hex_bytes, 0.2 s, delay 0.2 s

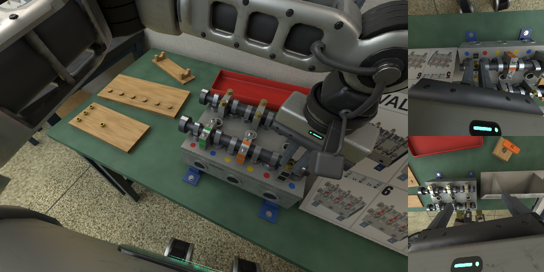R 279 112 296, 0 100 0, 97 0 -25, 110. L 159 294 159, 0 100 0, -75 0 66, 12. Base. Head 14 53. Camera 470, 0 80 60, 100 0 0

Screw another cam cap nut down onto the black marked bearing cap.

8008008008008008000008068018018037FCDACFFF800800800800800
